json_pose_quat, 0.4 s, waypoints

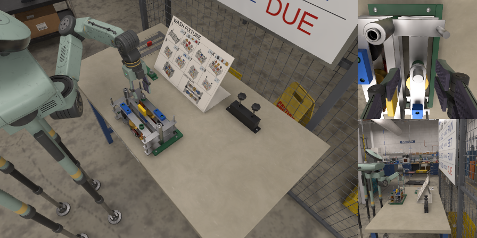R 517 -108 152, 0 -15 -99, 100 -1 0, 50. Base. Camera 175 -773 958, 38 45 -81, 76 -65 0
{"arm": {"position": [0.517, -0.108, 0.152], "rotation": [0.052, 0.707, 0.703, -0.053], "gripper": 0.050}, "base": [0.000, 0.000, 0.000]}

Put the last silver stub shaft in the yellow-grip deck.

{"arm": {"position": [0.519, -0.105, 0.167], "gripper": 0.052}}
